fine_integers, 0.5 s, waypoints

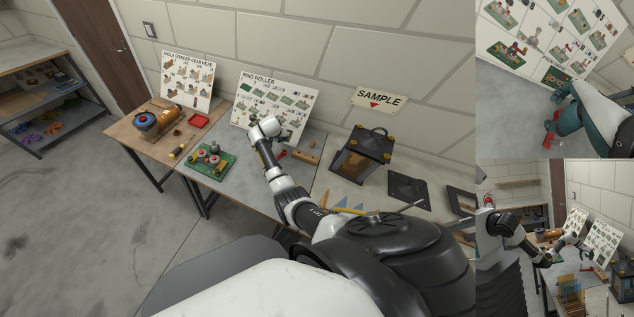R 538 -424 71, 0 0 -100, 45 -89 0, 42, tips 15 18 125, 24 75 126, 7 76 125, -10 40 66, -22 39 59. Base. Head -22 52. Camera 62 -32 701, 57 -23 -79, -38 -93 0
53844,-42383,7128,30543,7325,61,4233,1514,1803,12453,2377,7517,12550,651,7555,12535,-997,4007,6625,-2167,3909,5922,0,0,0,-3853,9077

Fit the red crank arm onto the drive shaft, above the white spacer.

50229,-47380,4746,30909,5457,-1,4266,1520,1812,12455,2374,7610,12541,642,7588,12529,-1000,4010,6592,-2168,3933,5865,-10,-28,2,-3848,9077
